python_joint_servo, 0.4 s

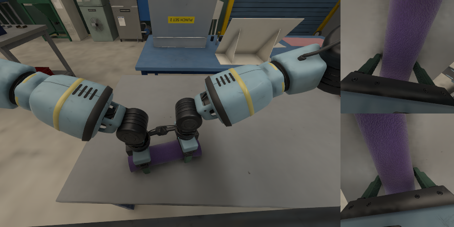R joints 137 16 -125 112 97 -57 -14, 423 -67 16, 0 -1 -100, 98 21 -1, 85. L joints 137 19 -125 119 92 -57 15, 394 81 14, 1 0 -100, -98 -19 -1, 89. Torso joints 376. Base. Head -3 48. Camera 204 -4 476, 67 -3 -74, -5 -100 0
right.servo_j([2.394, 0.282, -2.183, 1.950, 1.693, -0.997, -0.242])
right.gripper.move(0.085)
left.servo_j([2.398, 0.336, -2.188, 2.083, 1.597, -0.991, 0.270])
left.gripper.move(0.089)
torso.move(0.376)
base.move(0.000, 0.000, 0.000)
head.move(-0.052, 0.840)

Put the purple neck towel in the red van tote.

right.gripper.move(0.078)
left.gripper.move(0.079)
